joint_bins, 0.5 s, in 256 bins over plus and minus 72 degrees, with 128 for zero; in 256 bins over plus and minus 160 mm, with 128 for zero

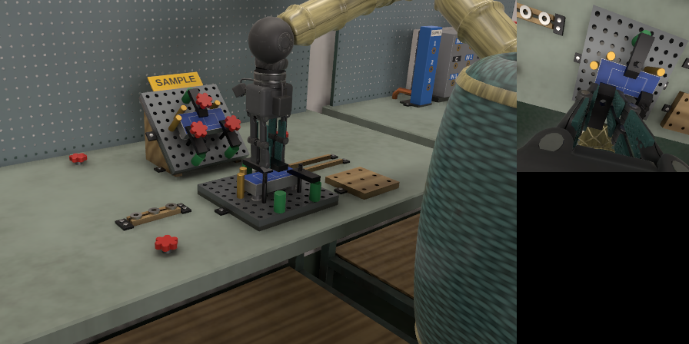R joints 124 17 74 116 -61 -73 -89, 524 124 128, -1 -1 -100, -1 -100 1, 26. Torso joints 486. Base. Camera -259 804 489, 72 -60 -36, -63 -77 3

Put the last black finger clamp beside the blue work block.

127 126 127 128 127 130 130 0 128 128 128 128
